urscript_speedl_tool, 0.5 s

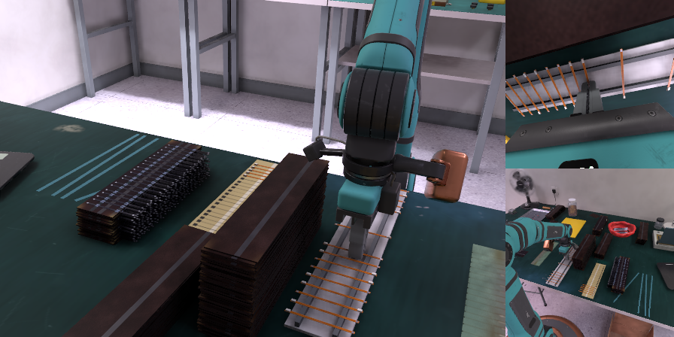R 159 447 604, 0 100 0, 43 0 90, 2. Camera 470, 1 47 88, 100 -1 0

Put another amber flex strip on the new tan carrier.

speedl(in_tool([-0.010, 0.038, -0.036, 0.00, 0.00, 0.00]), a=5)
rq_move(255)
